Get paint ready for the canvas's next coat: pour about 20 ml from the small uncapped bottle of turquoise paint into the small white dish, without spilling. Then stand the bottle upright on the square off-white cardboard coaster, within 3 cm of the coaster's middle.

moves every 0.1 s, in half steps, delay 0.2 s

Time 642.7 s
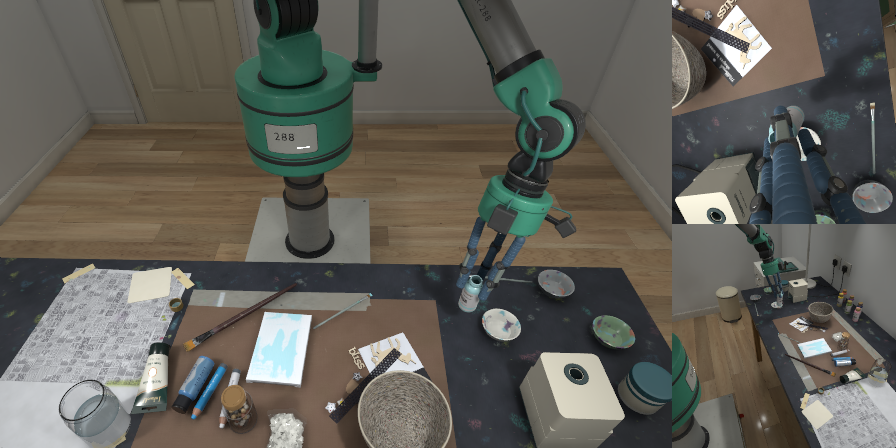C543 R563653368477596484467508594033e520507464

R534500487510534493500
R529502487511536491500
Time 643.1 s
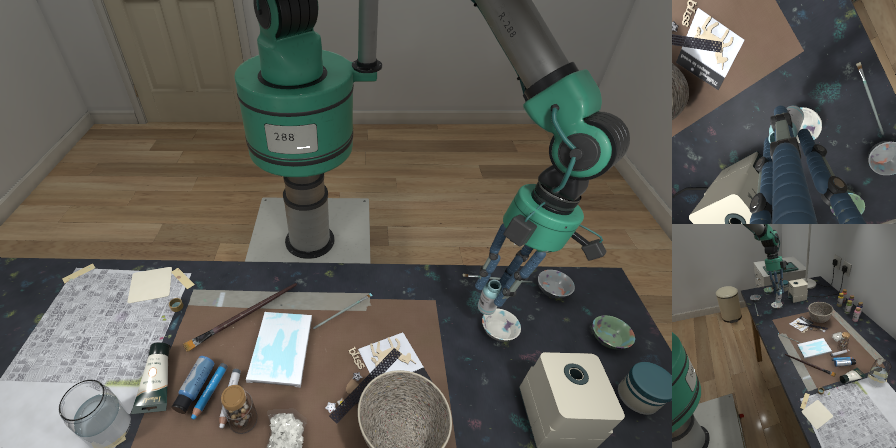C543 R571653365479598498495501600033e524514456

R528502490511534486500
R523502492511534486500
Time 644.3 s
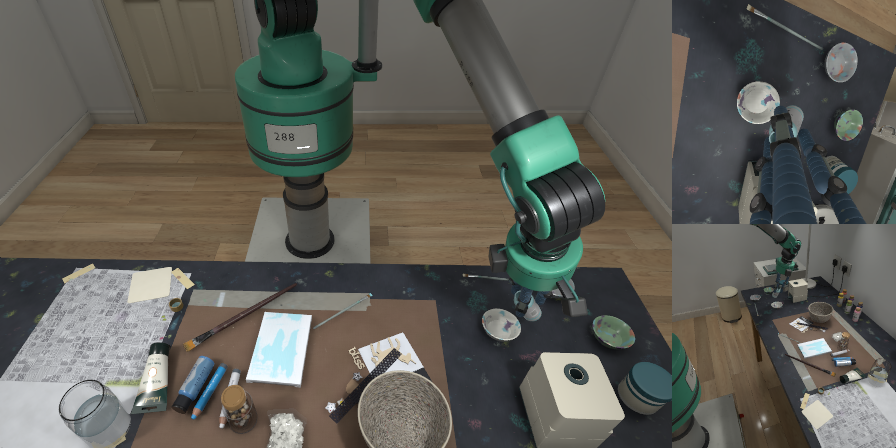C543 R583658362530593521556466575033e514520443

R503514507502526469500
R501518508500524470500
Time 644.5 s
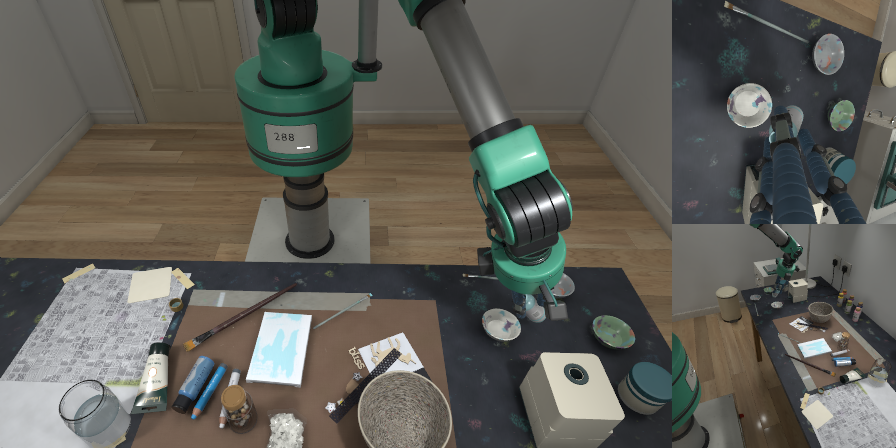C543 R584659362539590518559461570033e511520444

R500518509499522468500
R498516510498518470500
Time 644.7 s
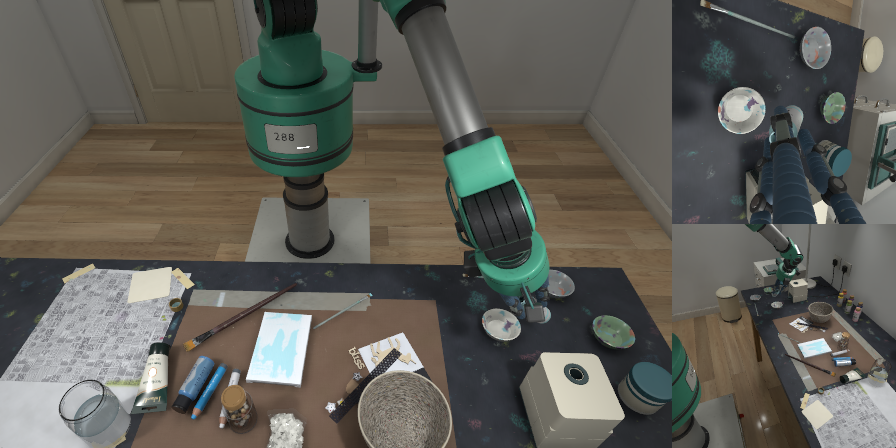C543 R585661363553584514560452564033e507520445

R494512507498512477500
R495508504498506486500
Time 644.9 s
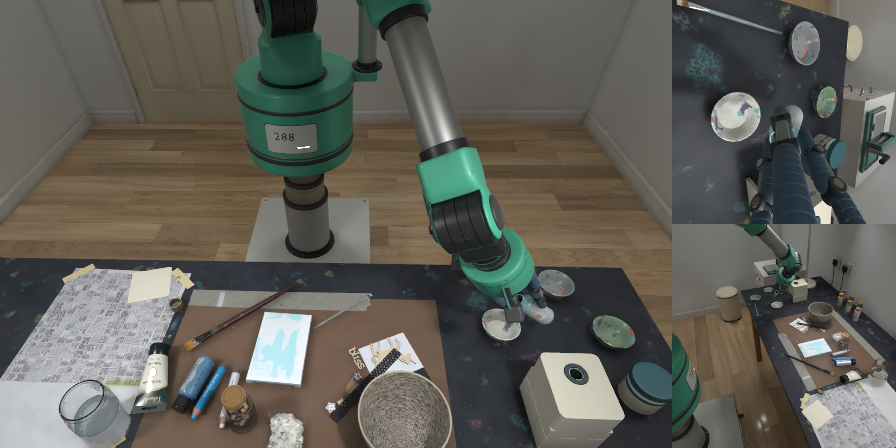C543 R584663364562578510559446560033e504521447

hold
R500500500499500498500
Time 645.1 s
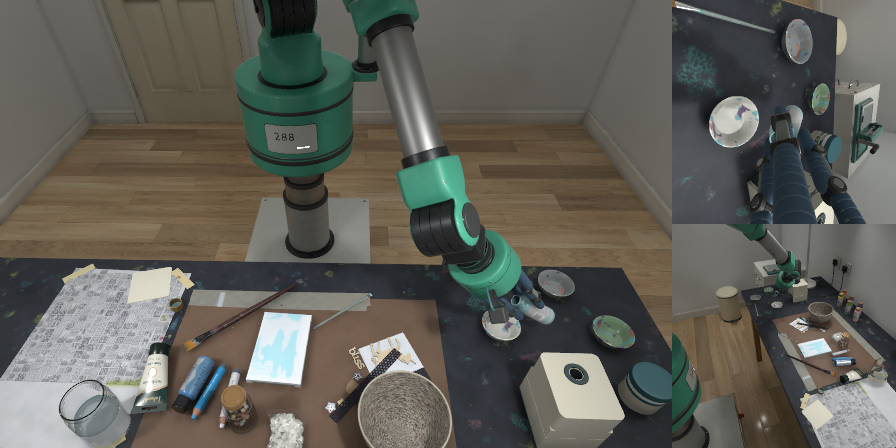C543 R584664364565575508557444559033e502523447

Re497508512
hold
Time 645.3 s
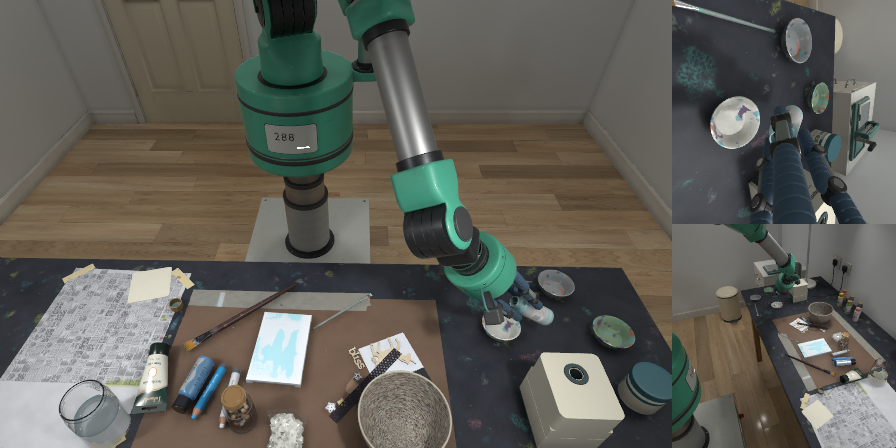C543 R584664364566575508557444559033e502523447

hold
hold
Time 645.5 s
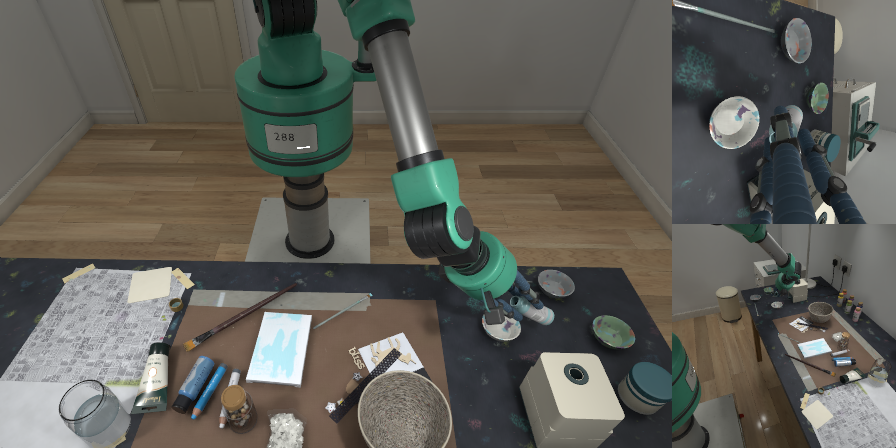C543 R584664364566575508557444560033e501524448

hold
hold
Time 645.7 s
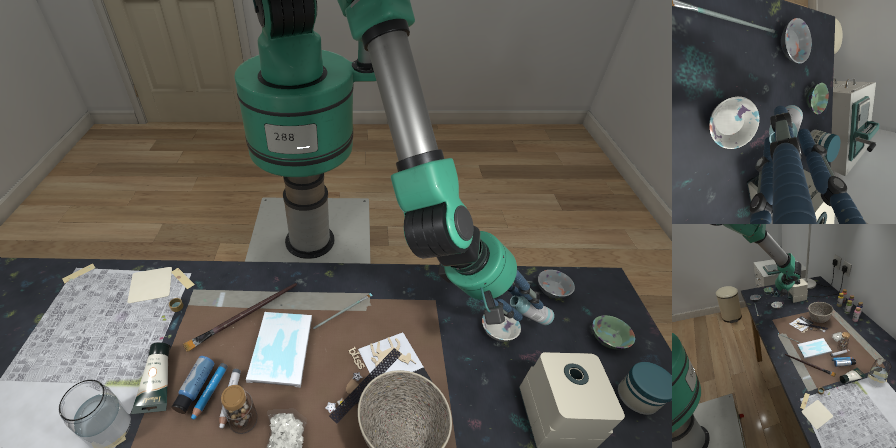C543 R584664364565575508557444560033e501524448

hold
hold
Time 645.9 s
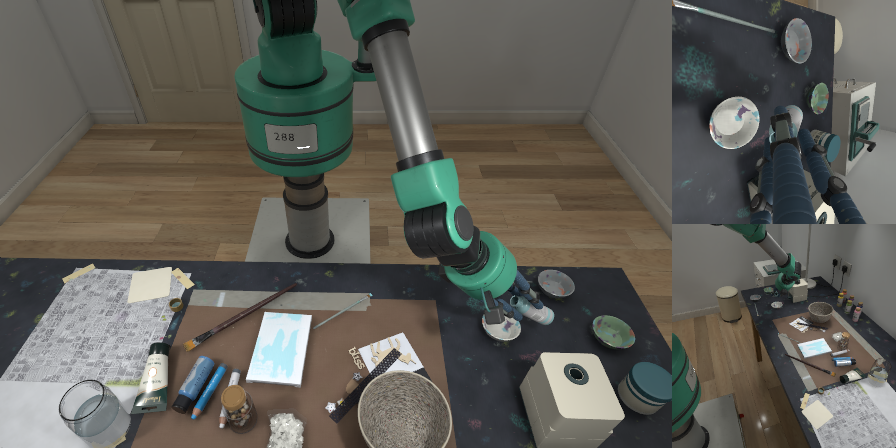C543 R584664364565575508557444560033e501524448

hold
hold
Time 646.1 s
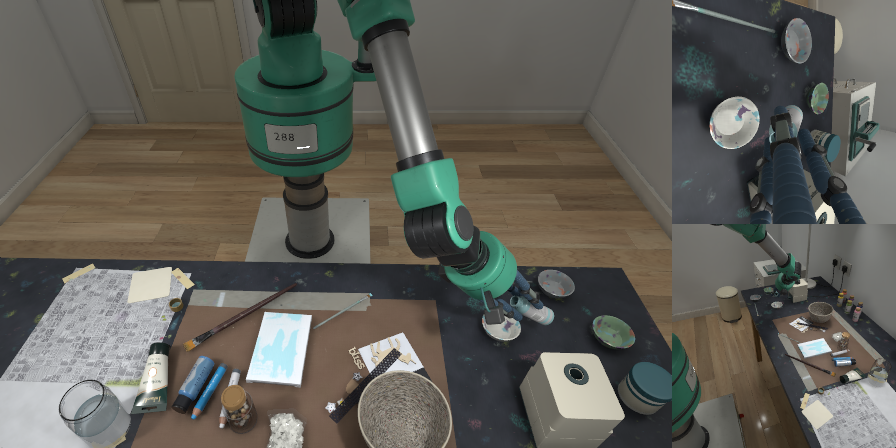C543 R584664364565575508557444560033e501524448

hold
hold
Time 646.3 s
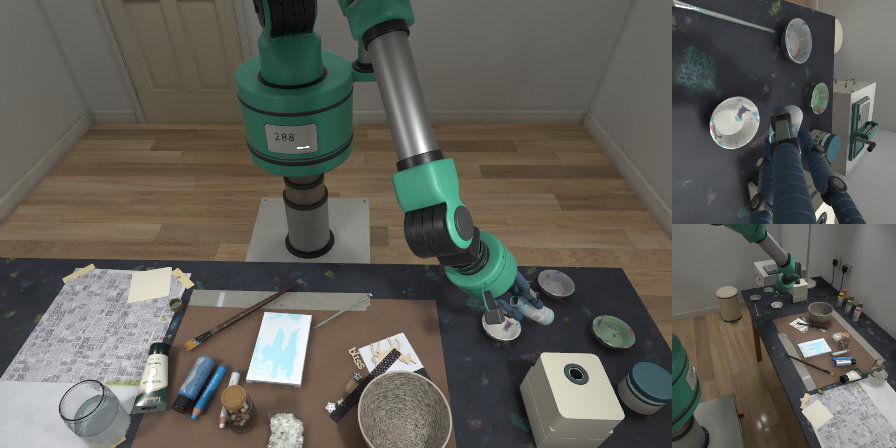C543 R584664364565575508557444560033e501524448

hold
hold
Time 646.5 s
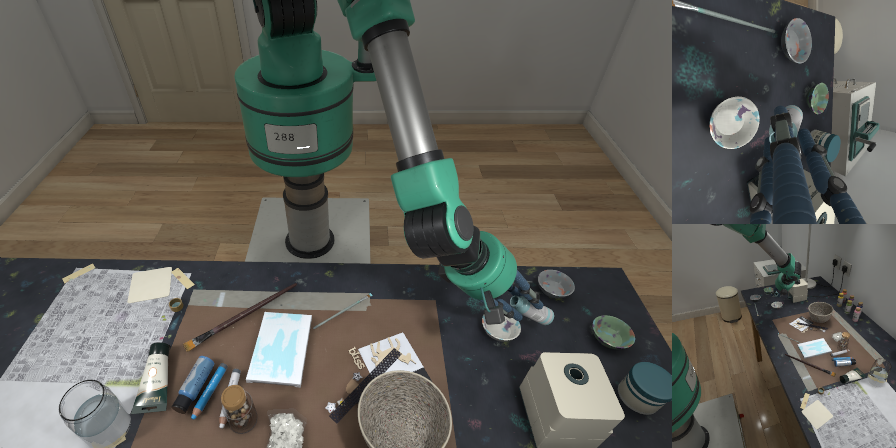C543 R584664364565575508557444560033e501524448

hold
hold
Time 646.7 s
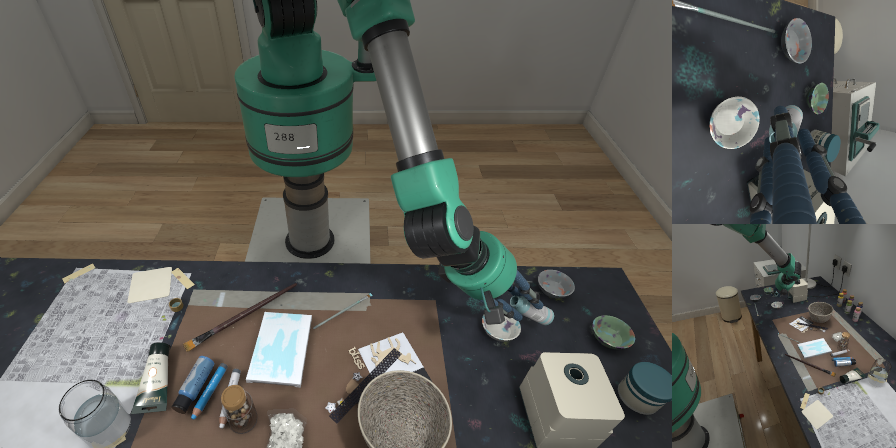C543 R584664364565575508557444560033e501524448

hold
hold
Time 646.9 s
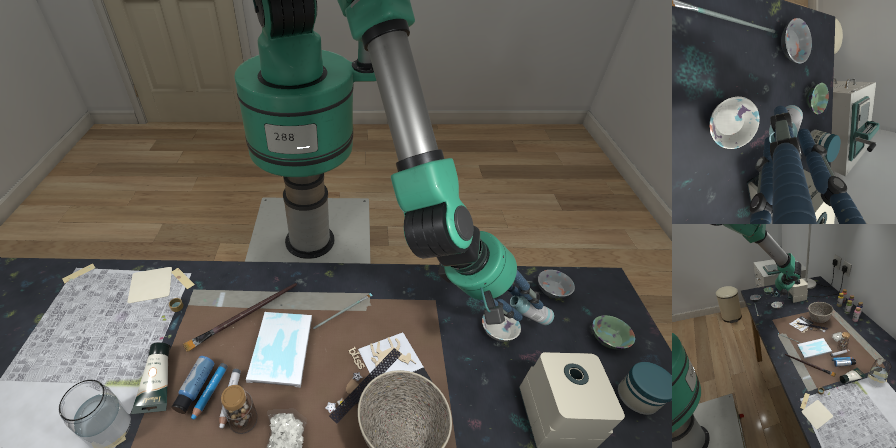C543 R584664364565575508557444560033e501524448

hold
hold
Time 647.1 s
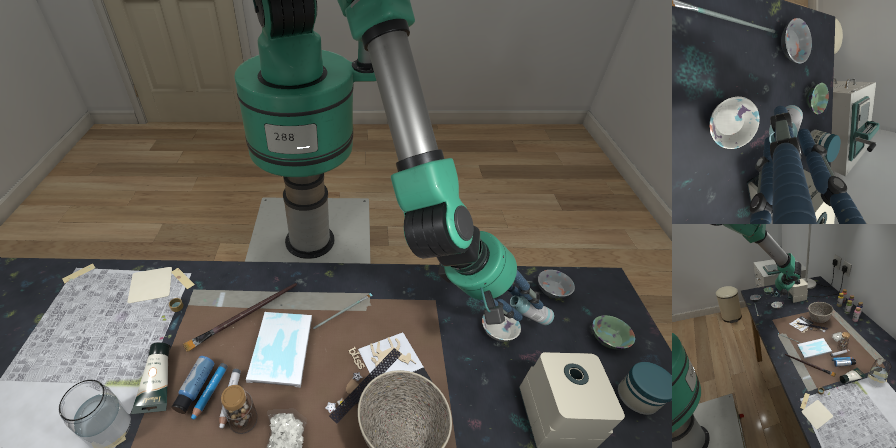C543 R584664364565575508557444560033e501524448

hold
hold
